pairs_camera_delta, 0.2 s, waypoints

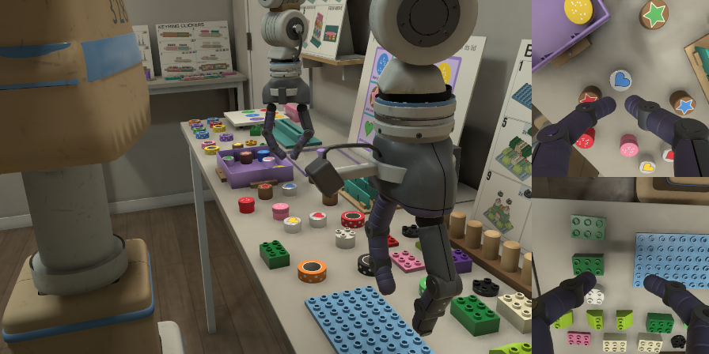R 121 105 426, 5 94 33, -26 -31 91, 43, tips 0 -30 146, 0 29 146. L 44 -49 964, 5 94 33, 97 4 -26, 7, tips 0 12 147, 0 -12 147. Base. Camera 363, -5 -94 -33

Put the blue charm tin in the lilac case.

R: position x=+0 y=+0 z=+0 rotation rx=-0.3 ry=+0.0 rz=+0.1 grip=-1 thumb thumb_x=+0 thumb_y=+1 thumb_z=-1 index index_x=+0 index_y=+0 index_z=+0 | L: position x=+1 y=+12 z=+4 rotation rx=+0.4 ry=+2.9 rz=+0.6 grip=+32 thumb thumb_x=+0 thumb_y=+17 thumb_z=+0 index index_x=+0 index_y=-17 index_z=+0 | base forward=+0 left=+0 turn_left=+0.0
